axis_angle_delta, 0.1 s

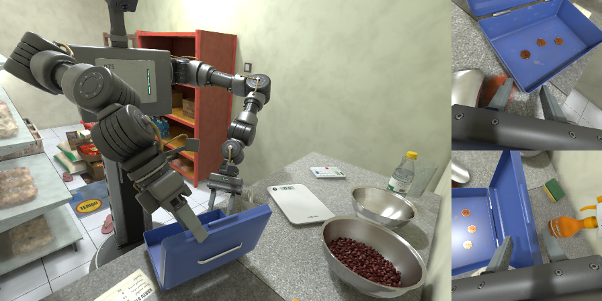R 810 -76 203, 42 39 -82, 90 -7 43, 50. L 632 109 37, 44 -53 -72, -77 -64 0, 48. Camera 1101 -234 507, -73 55 -40, 58 81 6

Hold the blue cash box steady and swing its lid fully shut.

right position: 0.5 0.5 -1.0; rotation: 0.07 -0.69 -0.72 0.7; gripper: 4.2
left position: 0.1 0.0 0.0; gripper: 4.7
